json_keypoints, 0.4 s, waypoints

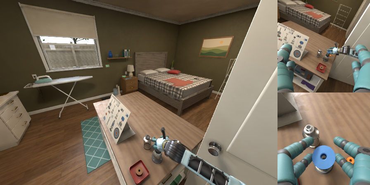R 462 -340 972, 73 -20 -66, -26 -97 1, 35, tips 19 -25 131, 19 26 131, -19 28 131, -19 -28 131. L 379 183 1380, 41 -87 -27, -83 -48 28, 112, tips 19 66 131, 19 -66 131, -19 -66 131, -19 66 131. Base. Camera 136 -39 1517, 82 -39 -42, -43 -90 0
{"right": {"points": [374.9, -316.2, 1050.6, 469.3, -313.6, 971.6, 455.0, -366.6, 971.9], "thumb": [18.9, -25.5, 130.8], "index": [18.6, 25.7, 130.8], "middle": [-18.6, 27.6, 131.1], "ring": [-18.6, -27.8, 131.4]}, "left": {"points": [329.7, 287.3, 1411.9, 324.4, 151.2, 1398.0, 434.1, 214.4, 1361.8], "thumb": [18.6, 66.1, 131.0], "index": [18.6, -66.2, 131.0], "middle": [-18.6, -66.2, 131.0], "ring": [-18.6, 66.2, 131.0]}, "base": [0.0, 0.0, 0.000]}

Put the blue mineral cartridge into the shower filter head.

{"right": {"points": [374.0, -315.8, 1031.1, 468.5, -312.9, 952.2, 454.0, -366.6, 952.4], "thumb": [18.9, -25.7, 130.9], "index": [18.6, 26.5, 130.7], "middle": [-18.6, 17.6, 129.1], "ring": [-18.6, -18.4, 129.4]}, "left": {"points": [329.6, 287.4, 1411.8, 324.3, 151.3, 1398.0, 434.1, 214.5, 1361.8]}}
